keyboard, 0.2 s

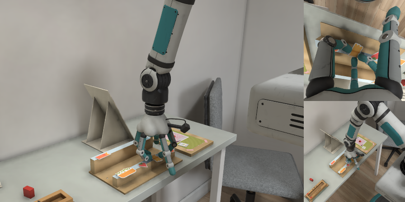R 13 418 798, 0 100 0, -98 0 -21, 22, tips 0 -23 133, 102 -33 139, 10 14 133, -10 13 132, -102 -33 138. Base. Camera 451, 1 28 96, 100 -2 0

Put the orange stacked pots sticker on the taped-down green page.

> l1 x15
